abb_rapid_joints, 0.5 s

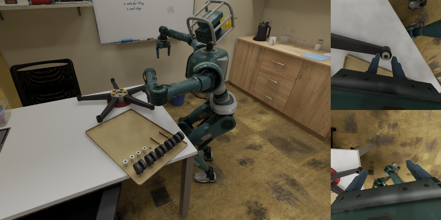R joints 112 80 -88 110 -78 110 -104, 368 -401 232, 1 0 -100, -70 -72 -1, 110. L joints 89 43 -91 118 88 -89 -38, 385 140 83, 0 0 -100, -92 39 0, 33. Torso joints 248. Base. Camera 168 1187 733, 10 -82 -56, -99 -11 -1
T_ROB_R: MoveAbsJ [112.0,80.0,-88.5,109.5,-78.5,110.1,-104.3], vmax, fine, tool0;
T_ROB_R: g_MoveTo 110.0;
T_ROB_L: MoveAbsJ [88.9,42.8,-91.0,118.4,88.4,-89.1,-37.6], vmax, fine, tool0;
T_ROB_L: g_MoveTo 32.5;
Set_torso [248.2];
Set_base [0.0,0.0,0.0];

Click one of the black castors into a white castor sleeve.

T_ROB_L: MoveAbsJ [91.8,53.8,-87.6,126.7,93.1,-92.6,-0.7], vmax, fine, tool0;
T_ROB_L: g_MoveTo 34.8;
Set_base [0.0,-0.1,0.0];
